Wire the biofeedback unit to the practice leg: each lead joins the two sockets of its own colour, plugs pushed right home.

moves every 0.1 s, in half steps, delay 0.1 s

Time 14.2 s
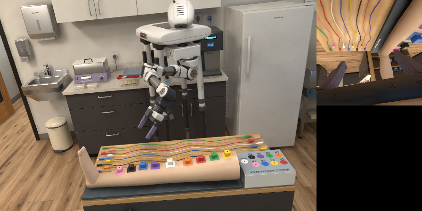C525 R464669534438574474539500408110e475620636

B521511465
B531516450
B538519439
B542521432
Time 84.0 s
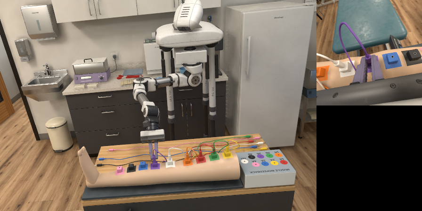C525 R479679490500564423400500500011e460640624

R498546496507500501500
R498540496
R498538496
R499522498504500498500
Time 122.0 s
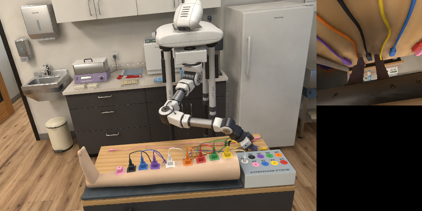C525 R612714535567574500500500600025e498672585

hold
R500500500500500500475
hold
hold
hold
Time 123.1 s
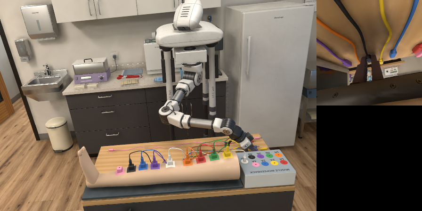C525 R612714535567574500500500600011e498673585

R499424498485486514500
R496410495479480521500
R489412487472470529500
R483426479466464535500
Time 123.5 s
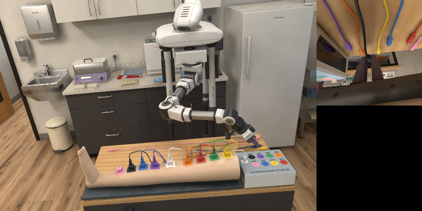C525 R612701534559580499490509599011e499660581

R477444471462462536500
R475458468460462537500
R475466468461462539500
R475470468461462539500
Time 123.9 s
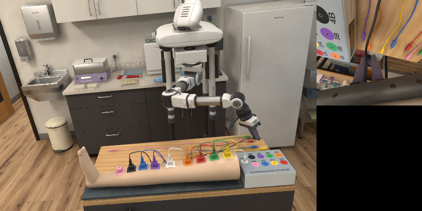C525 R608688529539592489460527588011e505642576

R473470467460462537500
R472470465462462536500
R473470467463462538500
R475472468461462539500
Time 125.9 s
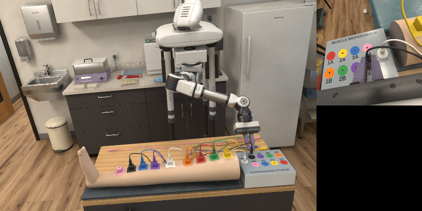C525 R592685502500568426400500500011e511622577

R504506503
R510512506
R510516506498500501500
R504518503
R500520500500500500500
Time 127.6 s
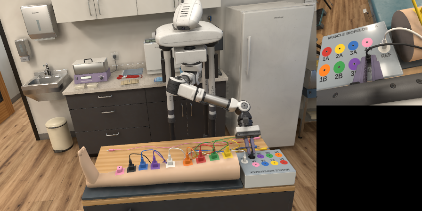C525 R593692503500566425400499500011e512627575

R499514498504500500500
R499506498503500501500
R499502498
R499500498
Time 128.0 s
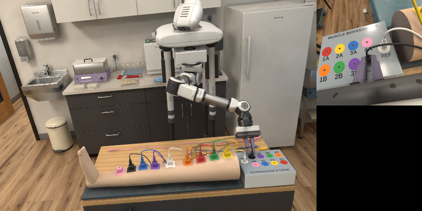C525 R593692503500567425400499500011e512626575

R499500498500500500500e501490502
Re501490502
hold
R500500500500500500514
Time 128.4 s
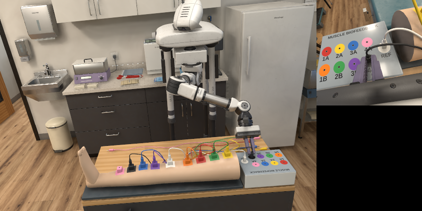C525 R593692503500567426400499500011e512625575

hold
R500502500
hold
hold
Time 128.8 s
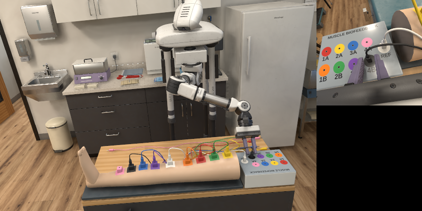C525 R593692503500567426400499500025e512625575

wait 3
R501498502
R500486513
R500470531
R500452554506506495500
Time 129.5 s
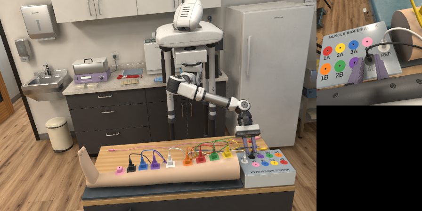C525 R594691504500567426400499500025e512624576

R502444568516514488500
R507450568529524477500
R509462560536530469500
R509472551541536466500
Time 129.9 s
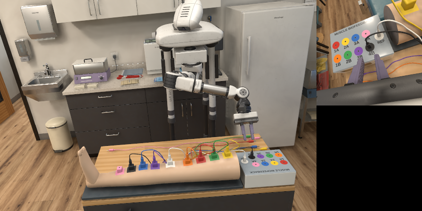C525 R594680517500576436401510512025e509619579

R509478547543536466500
R511480546545536465500
R511480546542536464500
R511480546542536464500
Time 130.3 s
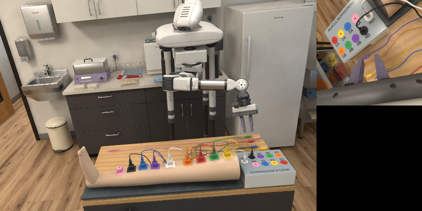C525 R597675527508591460413526542025e506622579

R514482547542536464500
R517486549543536466500
R525490555543534466500
R532494560541534466500
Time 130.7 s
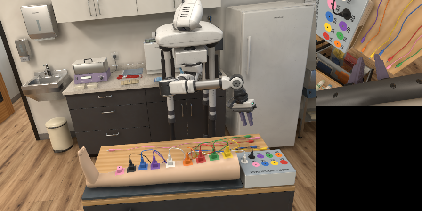C525 R600672537525595484435529571025e502628579

R540500567541536465500
R554512578541534466500
R565526584538532468500
R570540584533526473500
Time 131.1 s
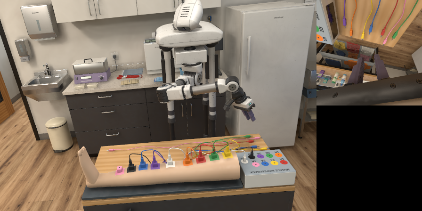C525 R609673552547588502462518591025e498638580

R566550575529522477500
R551562559522518481500
R538572541515514486500
R522580523513510489500
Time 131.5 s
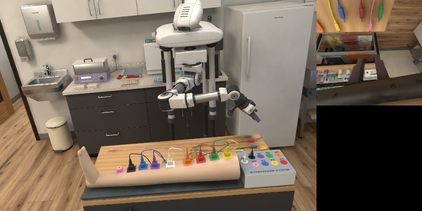C525 R621685566561579509478506597025e498649580

R512584512510508493500
R504582505506506495500
R501574502503504496500
R499556498501502497500
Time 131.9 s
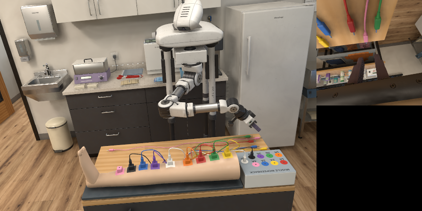C525 R624702569565575510484501599025e497661582

R499538498502502499500e500532509
R500518500e500518504
R500508500
hold
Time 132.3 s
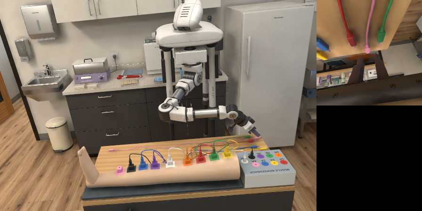C525 R624709569566574510485500599025e497667584

hold
R500508500
R498518501
R498522501
R500520500
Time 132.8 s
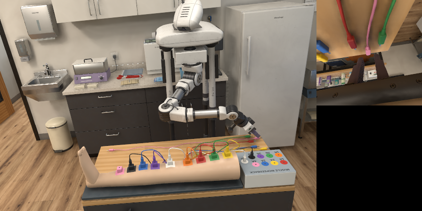C525 R624710569566575510485500599025e497668584

R501518502
R501516502
hold
hold
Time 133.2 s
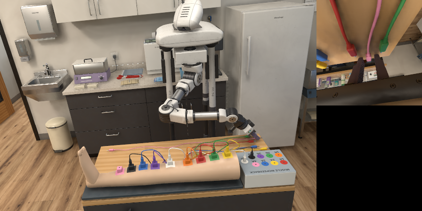C525 R624714569566575511485500599025e497670584

R499500498
R500500500500500500475
R500500500
hold
hold
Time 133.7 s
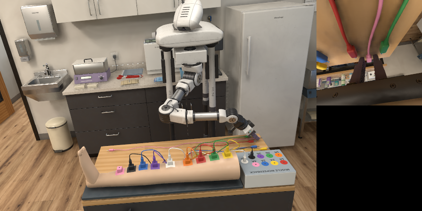C525 R624715569566575510485500599013e497670585

hold
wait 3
R500478500495496503500
R500452500490492507500
R497422499486488511500
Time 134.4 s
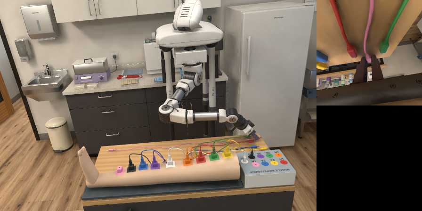C525 R624713569565575510484501599011e497669584

R493402495480482519500
R481390485470474526500
R472388476462468532500
R463400465459464535500
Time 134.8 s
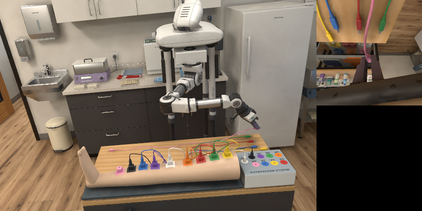C525 R622694567554584506471512595011e501650579

R457412454458462536500
R455430440456462537500
R457444425456462537500
R459462407456464537500
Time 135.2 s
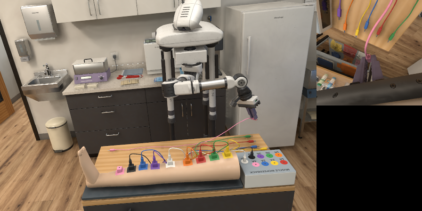C525 R614675558531594490442527577011e506628578

R459474393455464535500
R458486382457464534500
R459494375457464534500
R462502372459466534500
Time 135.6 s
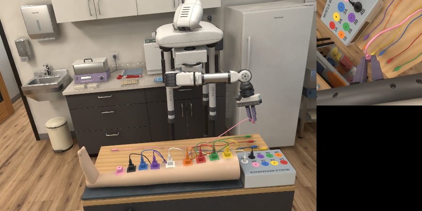C525 R605669537512593467418529550011e510617579

R462506372459468531500
R462508372459468531500
R464514373461468530500
R472530383465470528500
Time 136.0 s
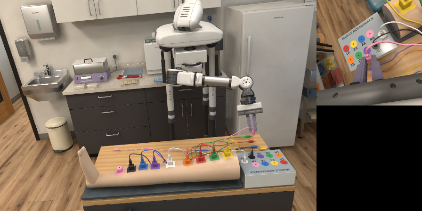C525 R598669514503584446405519525011e512615579

R479546399469476524500
R489560427478482515500
R496566455487490509500
R501558479493494504500
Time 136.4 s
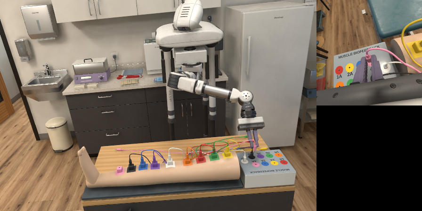C525 R592676490499569428400502502011e514620576

R502542495
R500522500
R500510500
hold
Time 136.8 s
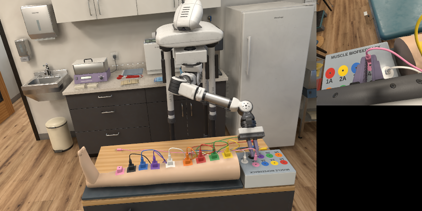C525 R592684488500567426400500500011e515625574

hold
R504506505
R509512509
R508516507
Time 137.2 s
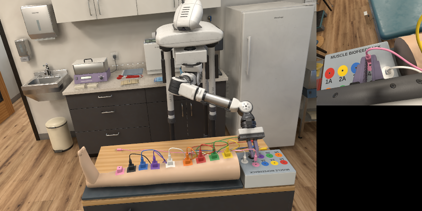C525 R592685488500567426400500500011e515626574

R504518503
R502520499
R501522497
R499516498
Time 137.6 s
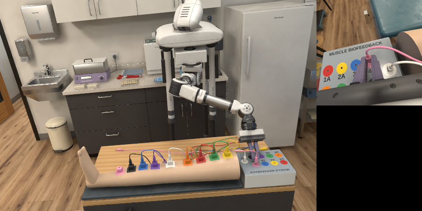C525 R593689489500567426400500500011e516628574

R499512498
hold
hold
R501520497503500501500
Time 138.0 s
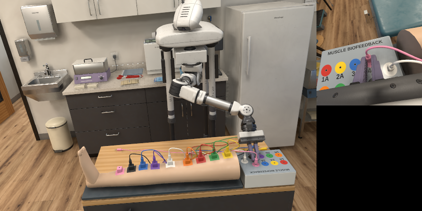C525 R593690489501567426400500499011e516629573

R500534496505500502500
R500542496
R499546494506500499500
hold
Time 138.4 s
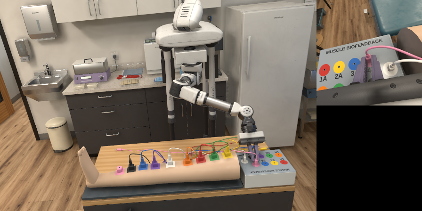C525 R594692489500567426400500499011e516630573

R499542494
R500528496504502500500
R499514498503502501500
R500504500500502500500
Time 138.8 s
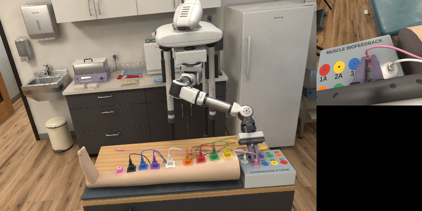C525 R594692489501567425400500499011e516630573

R500500500e503490501
R500498500
hold
hold
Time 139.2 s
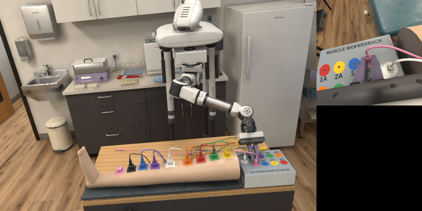C525 R594692489501567426400500500011e516629573

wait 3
R501496502498500501500
hold
hold
R501500502500500500514
hold
R501502502
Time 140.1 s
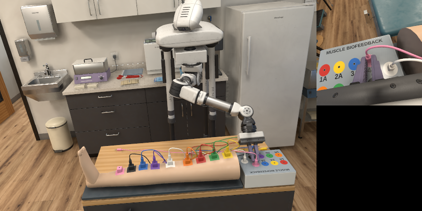C525 R594692489500567426400500499011e516629573

hold
R498502501
R499498503
R499484516
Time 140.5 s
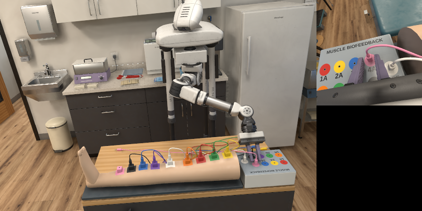C525 R594692489501567425400500499025e516629573

R499468534500502500500
R501450557505510493500
R505442573514520484500
R509446573524532472500
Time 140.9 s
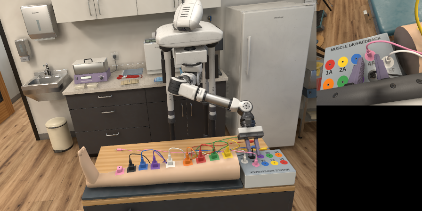C525 R594686495500567426400502502025e514625575

R511460564530542465500
R514472556534546461500
R514476551534548461500
R513478549534548461500
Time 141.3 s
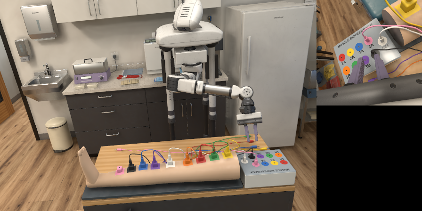C525 R596677509499580440407522530025e512623576

R515478548534548461500
R516480546533546459500
R518484542533546459500
R523492538534546461500
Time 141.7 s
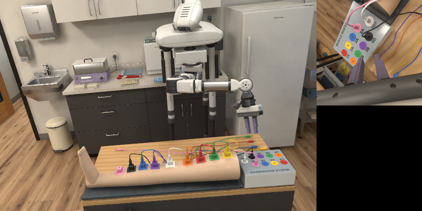C525 R599673519507591460432534565025e511626576

R527502533534546461500
R539520525533546462500
R547538515531546463500
R548564503529538468500
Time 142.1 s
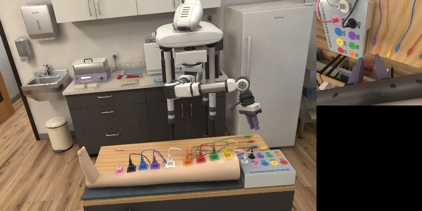C525 R605673526524594477468530590025e509633575

R539584492523530473500
R525594488515520481500
R514594487508514489500
R506588486505508493500
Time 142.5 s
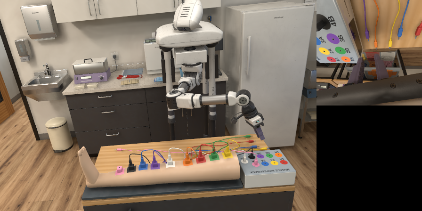C525 R613686526537592485493519598025e510647574

R503580488502506495500
R500562491501504497500
R499542494
R500520496
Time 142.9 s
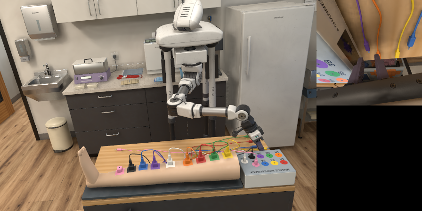C525 R614705523540590486499516599025e510656575

R499506498
R500500500
hold
hold
hold
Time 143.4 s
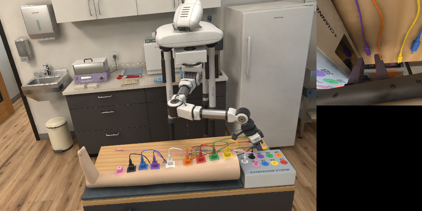C525 R614708522540590486500516599025e511658575

hold
R500500500
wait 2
R499510498
R500518496
R500522496
R500520496
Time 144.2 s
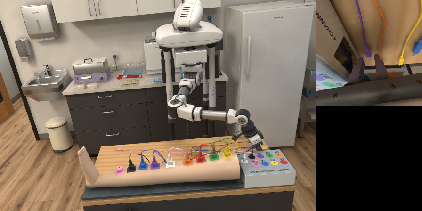C525 R614710522540590486499516599025e511659575

R500518496
R501516497
hold
R500504500
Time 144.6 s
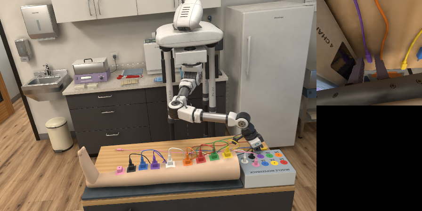C525 R614714521540590486499516599025e511660575

hold
R500500500502500499475
hold
hold
hold
